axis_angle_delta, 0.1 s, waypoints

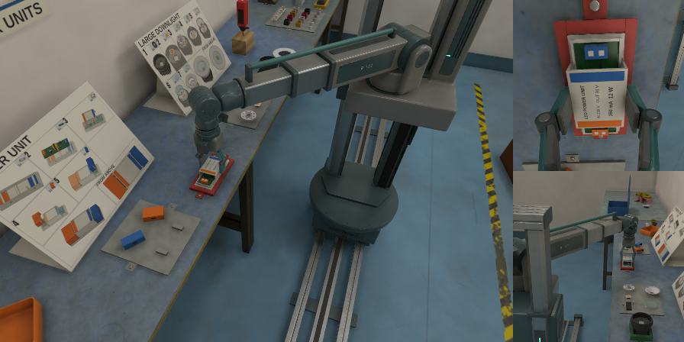R 560 -456 40, 0 0 -100, 1 100 0, 54. Base. Camera 1201 -77 780, -65 -24 -72, -34 94 0

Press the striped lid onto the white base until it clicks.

position: 0.0 0.0 -0.1; gripper: 6.7
base: 0.1 0.0 0.0
